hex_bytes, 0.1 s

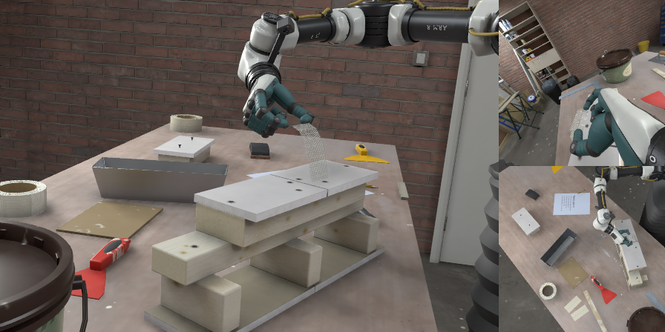R 89 154 894, 66 48 -57, -65 0 -76, 26, tips 17 19 107, 17 76 108, 6 45 63, -10 43 56, -22 42 51. Camera 416, 2 24 97, 100 -6 0

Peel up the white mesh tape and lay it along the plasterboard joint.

7FD7F7806800800800E20800800800800800800800800800800800800800800800
